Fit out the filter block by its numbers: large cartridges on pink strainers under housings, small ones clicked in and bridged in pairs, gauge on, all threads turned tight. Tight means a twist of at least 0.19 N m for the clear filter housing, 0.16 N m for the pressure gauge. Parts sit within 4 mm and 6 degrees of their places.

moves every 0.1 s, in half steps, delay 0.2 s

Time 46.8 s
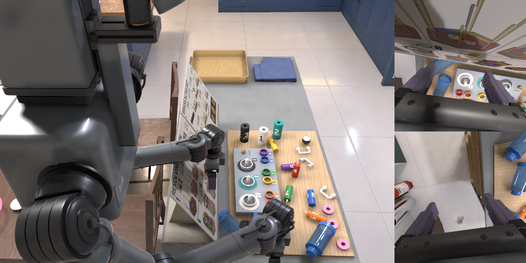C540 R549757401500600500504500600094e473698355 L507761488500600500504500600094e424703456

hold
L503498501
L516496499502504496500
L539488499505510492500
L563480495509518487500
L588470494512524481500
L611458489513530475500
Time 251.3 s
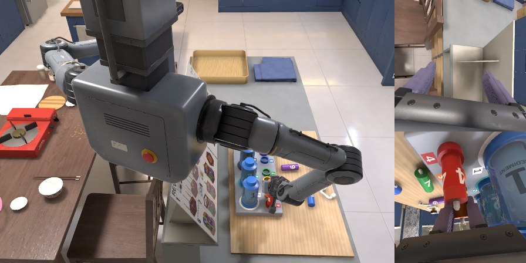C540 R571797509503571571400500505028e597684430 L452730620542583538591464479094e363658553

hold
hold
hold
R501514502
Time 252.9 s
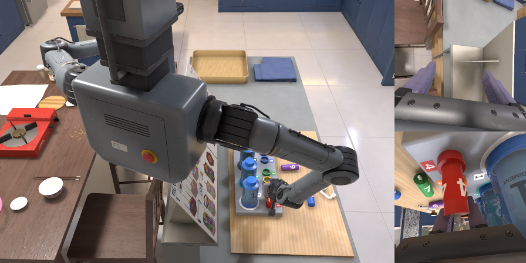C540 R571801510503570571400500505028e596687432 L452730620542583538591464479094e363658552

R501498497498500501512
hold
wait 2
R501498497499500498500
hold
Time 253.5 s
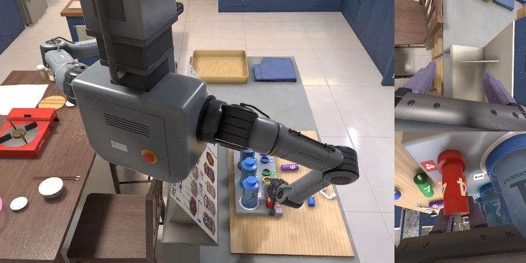C540 R571801510503571571400500505035e596687432 L452730620542583538591464479094e363658552

hold
hold
hold
R499474491
R499444479
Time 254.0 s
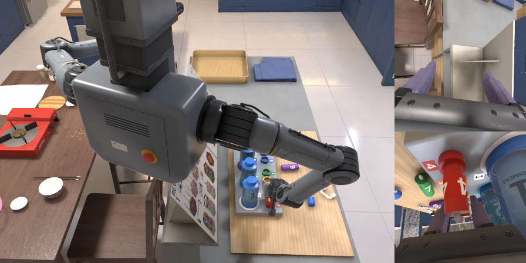C540 R571800509504571570400500505040e596686432 L452730620542583538591464479094e363658552

R502422477
R501414483
R501424497e515446464
R500446507
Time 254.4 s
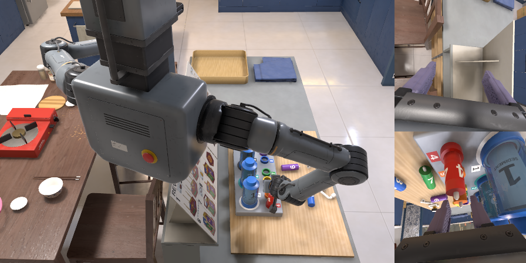C540 R571790506504571570400500505040e599679425 L452730620542583538591464479094e363658553

R500470507
R499492503
hold
hold
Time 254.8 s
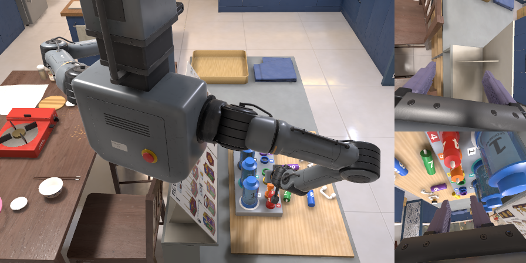C540 R571777506503571570400500505040e602670419 L452730620542583538591464479094e363658552

hold
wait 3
R502500499
hold
hold
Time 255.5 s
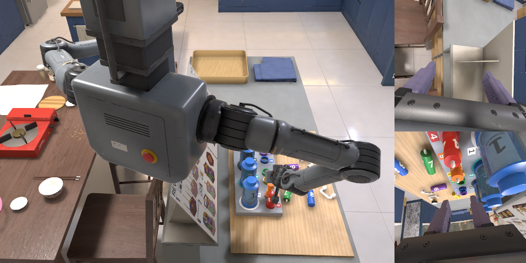C540 R571777506503571570400500505040e602670419 L452730620542583538591464479094e363658553

hold
B502501500
B508503500
B517507500
R500500504 B526511500
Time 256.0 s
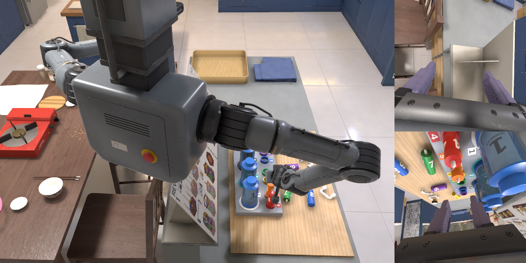C540 R571777506504571570400500505040e602670419 L452730621542583538591464479094e363658553

B535515501
B542518501
B548520501
B553522501
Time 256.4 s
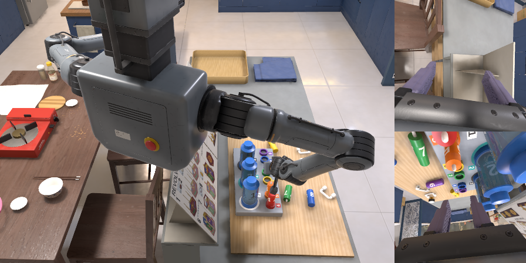C540 R571778520503571570400500504040e602670431 L452730634542583538591464479094e363658564

B558524501
B561526501
B562526501
B562526501
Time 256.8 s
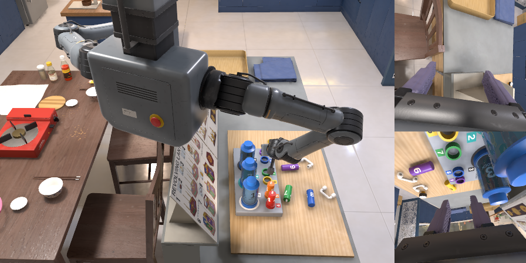C540 R572778547503571570400500504040e603671456 L453730661541583538591464479094e364658589

B561526500
B559525500
B555523501
B550521501
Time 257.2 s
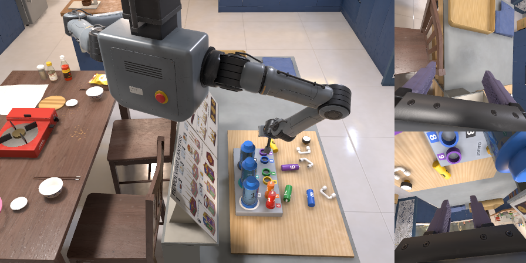C540 R573777577503571570400500504040e604671486 L454730690541583538591464479094e365658618

B544519501
B538516501
B530512500
B521508500
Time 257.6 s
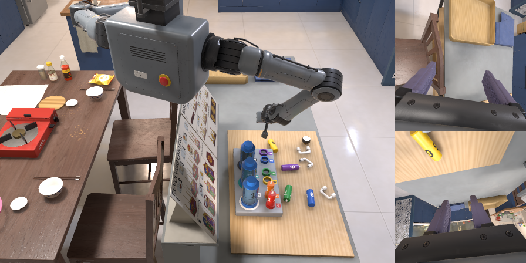C540 R574777600503571570400500504040e605670511 L454730714541583538591464480094e365658643

B512505500
hold
hold
hold
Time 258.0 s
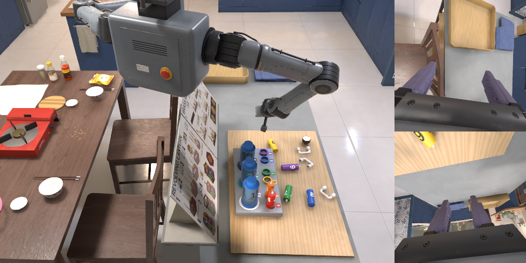C540 R574777609503571570400500504040e606670522 L454730723541583538591464480094e366658653

hold
hold
hold
hold
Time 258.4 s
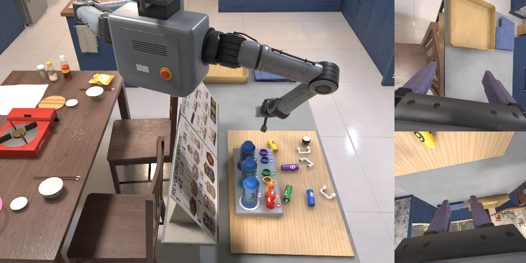C540 R574778609503571570400500504040e606670522 L454730722541583538591464480094e365658653

R500506500e500506500 L500506500e500506500
R500520500e500520500 L500520500e500520500
R500538500e500536500 L500538500e500536500
R500548500e499546503 L500548500e500544500
R500548500e499546503 L500550500e500546500
R500544500e499544503 L500544500e500544500
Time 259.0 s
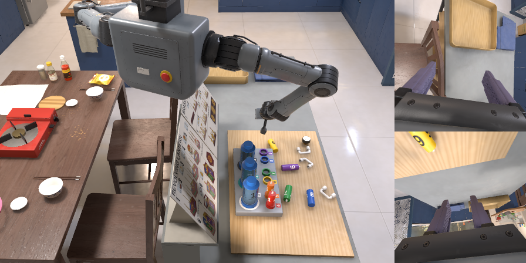C540 R574782609503571570400500504040e605675522 L454735722541583538591464480094e366662653

R500536500e501538497 L500534500e500538500
R500518500e501522494 L500518500e497524499
Re501506494 L500504500
hold
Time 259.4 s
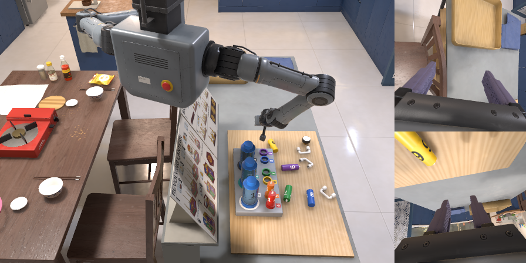C540 R574792609503571570400500504040e605685523 L454744722541583538591464480094e366672653

hold
hold
R512502478497500499500
R525502453493500500500
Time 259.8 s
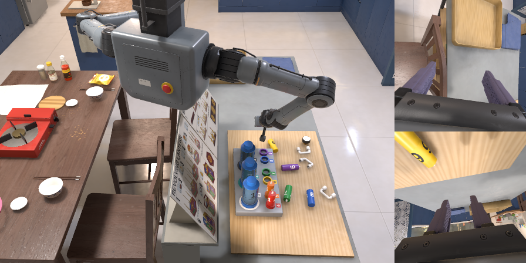C540 R574792609503571570400500504040e606685522 L454745722541583538591464480094e365673653

R534504431482500502500
R540506418472502504505
R547506406463502505500
R552508399457502506500
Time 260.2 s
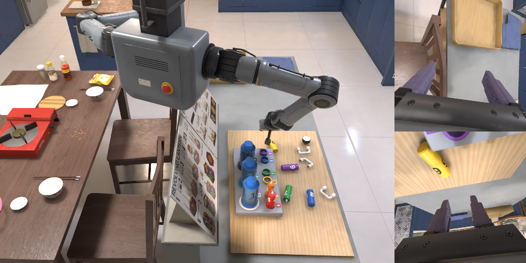C540 R580793597502578563400500504040e606681516 L454745722541583538591464480094e365673653

R553506393454502506500
R555506392451502505500
R554506390451502505500
R553504393453502504500
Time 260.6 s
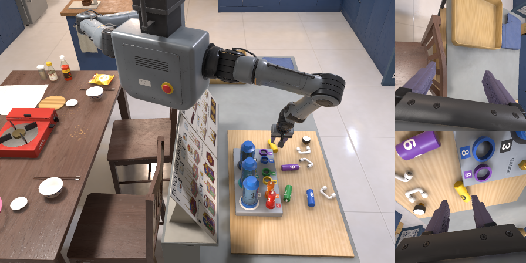C540 R591794575500594535400498506045e604671504 L454745722541583538591464480094e365673653

R554502390453502504500
R554502390453502504500
R555500392452502502500
R553502393452502502500
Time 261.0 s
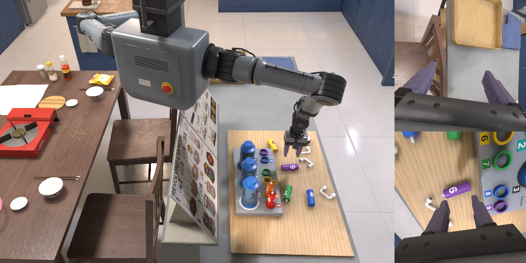C540 R603795551497600501400497509045e603668501 L454745722541583538591464480094e365673653

R552506396452502502500
R547514402454502503500e514528555
R534532419463502502500e513534565
R522548441471500499500e507542564
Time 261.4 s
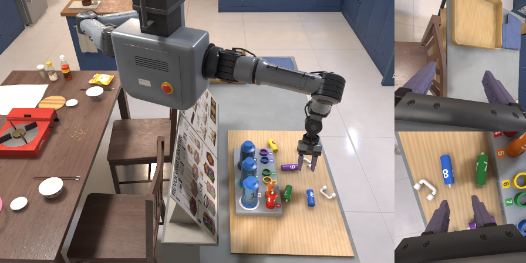C540 R614796527495594466401498511045e605671506 L454745722541583538591464480094e365673653

R510552460483500499500
R502544477493500500500
R502524492
R500508500
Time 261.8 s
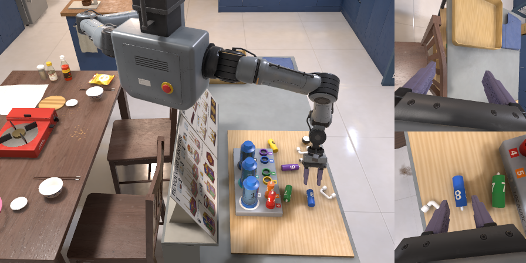C540 R618805515493587450401500513045e607679519 L454745722541583538591464480094e366673653

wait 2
R500500500
hold
R500514496
R498538489502502499500
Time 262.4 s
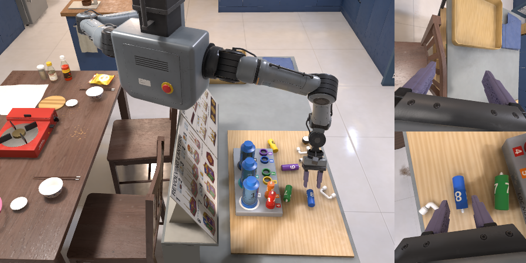C540 R618807515494586450401500512045e606681520 L454745722541583538591464480094e366673653

R498552485
R499550487500502500500
R499536491500500500460
R501518497500500500460
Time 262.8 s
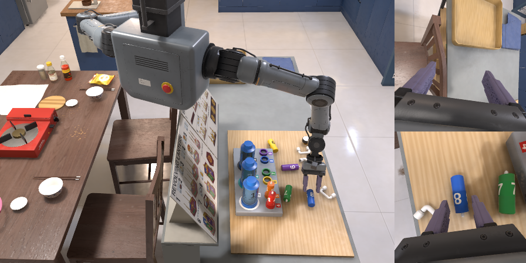C540 R618814513494587451401500513045e605686523 L454745722541583538591464480094e366673653

R502506499500500500460
hold
R500500500500500500463
hold
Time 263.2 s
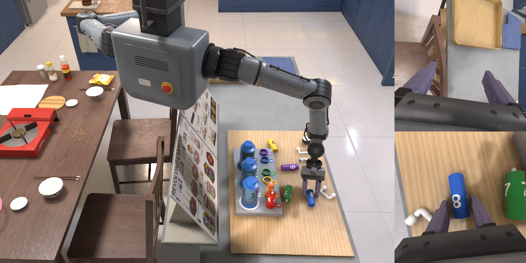C540 R618819512493587450401500514037e604690526 L454745722541583538591464480094e366673653

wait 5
R499498498
hold
hold
hold
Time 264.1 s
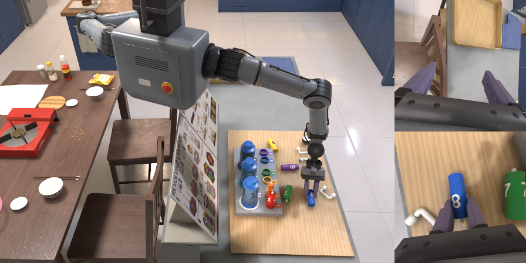C540 R618819511493587450401500514028e604690526 L454745722541583538591464480094e366673653

R498474501
R498446501501498502500
R496432505504492514500
R487432513508484528500
R473438529513474539500
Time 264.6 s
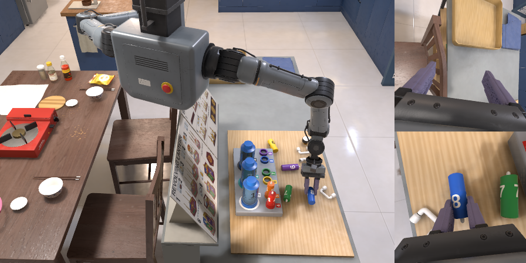C540 R617814512493587451401500513028e606685522 L454745722541583538591464480094e365673653

R462448541518466548500
R452462552524464553500
R445472559530464555500
R442476562533462552500e503492517
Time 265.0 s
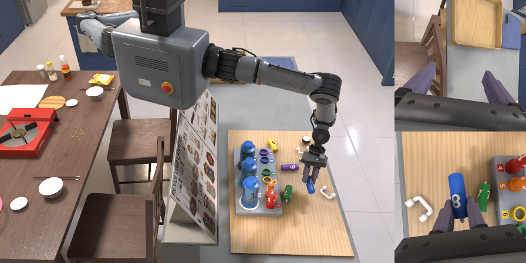C540 R612800517478587457404472493028e606677515 L454745722541583538591464480094e365673653

R442476562537464550500
R445474563540466548500
R444474561543466546500
R445474563547466544500
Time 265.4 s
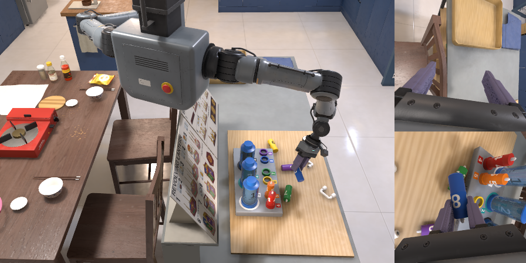C540 R600794531454583469428445458028e607675517 L454745722541583538591464480094e365673653

R446474565550470542500
R446474565552472538500
R447474562556474536500
R447478562557476535500
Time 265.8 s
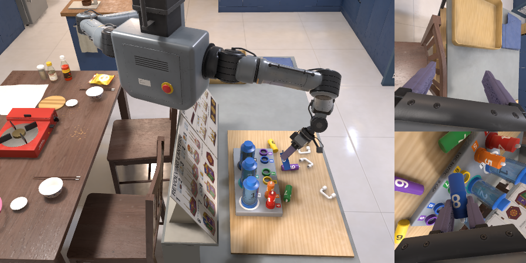C540 R587788545434573482462447424028e607676520 L454745722541583538591464480094e366673653

R448490559558478532500
R459514547551484524500
R474538533542490518500
R486548516525494510500
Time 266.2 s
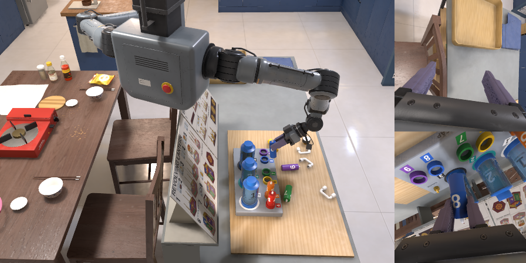C540 R576784558419558497489479403028e607679524 L454745722541583538591464480094e366673653

R494546506511498502500
R501528502
R502510499500500500500
R502500499500500500500
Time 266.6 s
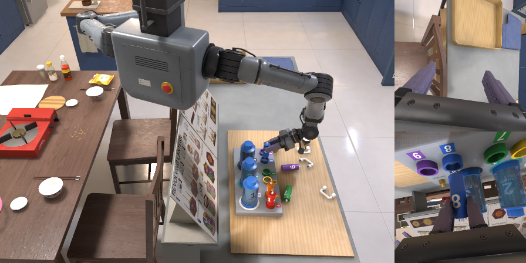C540 R572793563414550504496500400028e606687530 L454745722541583538591464480094e366673653

hold
R500500500
R501506502
R501514502
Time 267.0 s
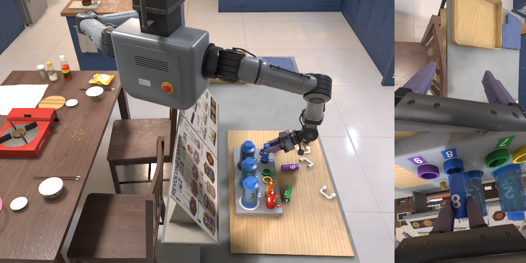C540 R572794563414550504496500400028e605688531 L454745722541583538591464480094e366673653

R500520500
R500520500
R502514499
hold
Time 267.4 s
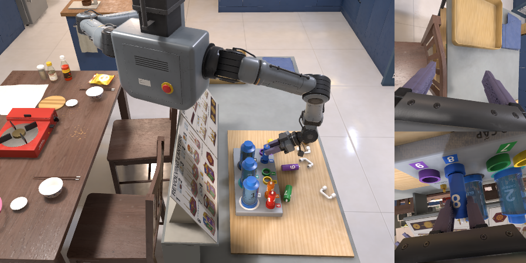C540 R572797563413550504496500400028e605690533 L454745722541583538591464480094e366673653

hold
hold
R502510499
R500518500
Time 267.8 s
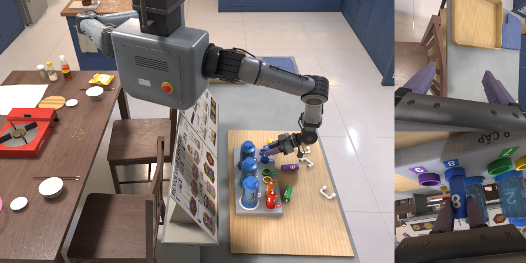C540 R571798563413549504496500400028e604691534 L454745722541583538591464480094e365673653

R500522500
R497524499
hold
hold
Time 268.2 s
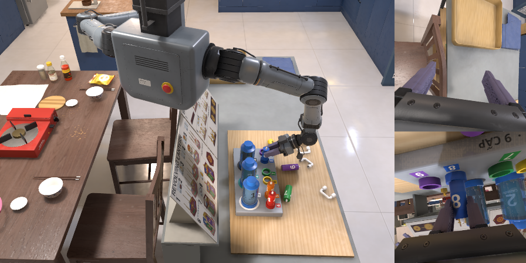C540 R572800563413548504496500400028e603693535 L454745722541583538591464480094e366673653

R499512498
R502504499
R502500499
R504498500
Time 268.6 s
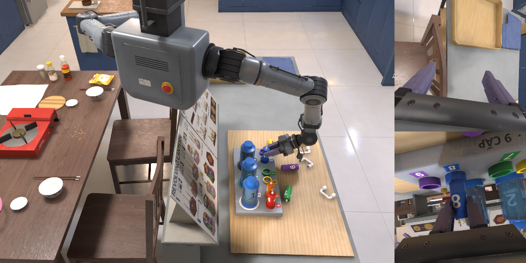C540 R572800563413549504496500400028e603693535 L454745722541583538591464480094e366673653

R504496500
hold
hold
R504496500500500500512
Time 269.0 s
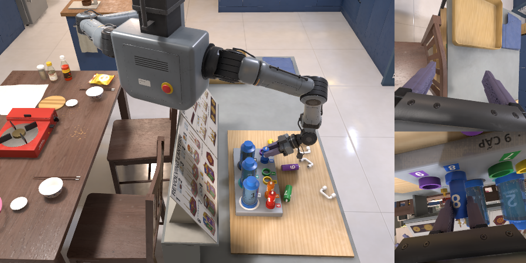C540 R571800563413550504496500400028e604692534 L454745722541583538591464480094e365673653

hold
hold
hold
hold
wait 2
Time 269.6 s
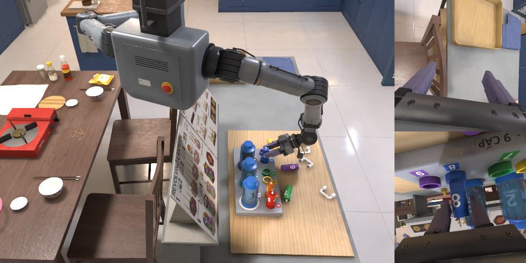C540 R572799563413550504496500400040e604692534 L454745722541583538591464480094e365673653

hold
hold
R513478499
R529452498499500498500
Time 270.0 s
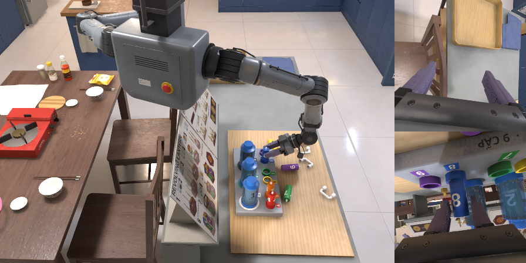C540 R572799563413550504496500400040e604692534 L454745722541583538591464480094e366673653

R546436497499498491500
R556438495499498484505e518438472
R578468489500496474500e512450481
R600504479502494466500
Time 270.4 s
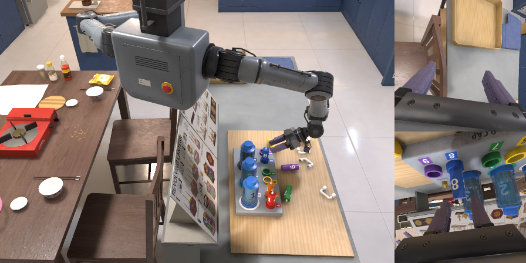C540 R579789563416554503496500400040e606685531 L454745722541583538591464480094e365673653

R613528476501492461500
R612544474498492459500
R584564480497492462500
R550576485499494468500
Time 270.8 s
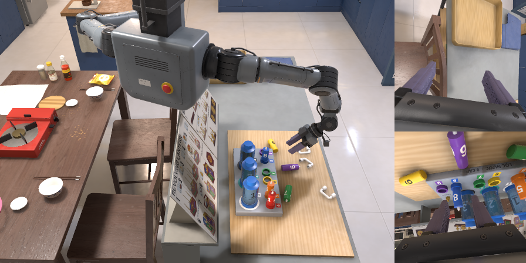C540 R602790558433574500501501400045e608678528 L454745722541583538591464480094e365673653

R516570492501496478500
R498554497500498488500
R496532500
R498510501501500497500
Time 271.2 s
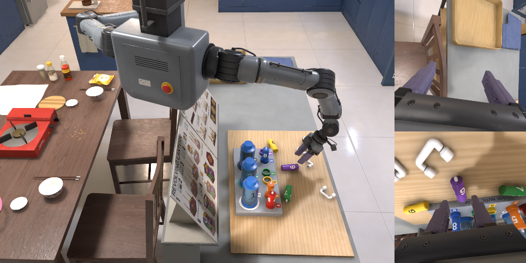C540 R611805555449586497505500400045e607682530 L454745722541583538591464480094e365673653

hold
hold
R492526503502498499500
R485550502502496499500
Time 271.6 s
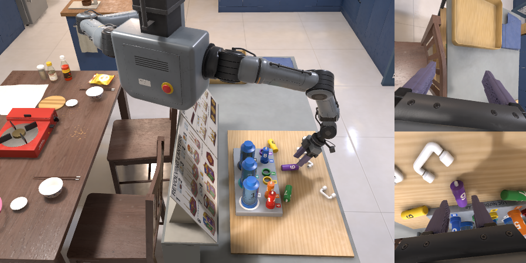C540 R610807555450587497505499400045e607684531 L454745722541583538591464480094e366673653

R479556501500496500500
R486546500500498500460
R494528499500500500460
R499510498500500500460
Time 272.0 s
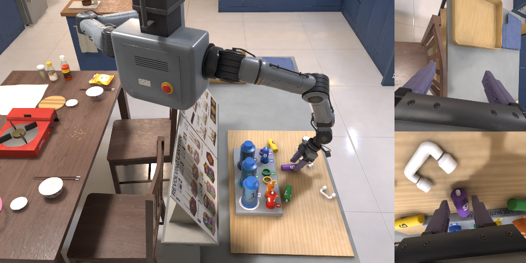C540 R607817556451587496508500400045e605690535 L454745722541583538591464480094e365673653

hold
hold
hold
hold
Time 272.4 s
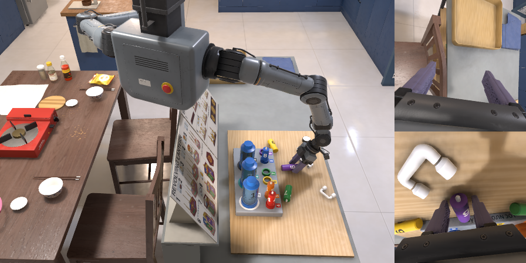C540 R607819555451587496508500400045e604693536 L454745722541583538591464480094e366673653

R500500500500500500467
hold
hold
R500474500500502500500
R498446501498506501500
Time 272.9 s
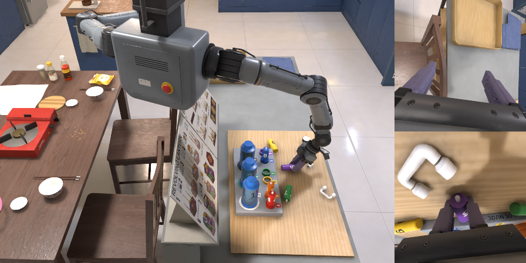C540 R607819555451587496508500400028e604693536 L454745722541583538591464480094e365673653

R500440500488520503500
R495446503478538507500
R488450507466556510500
R484452508458568512500
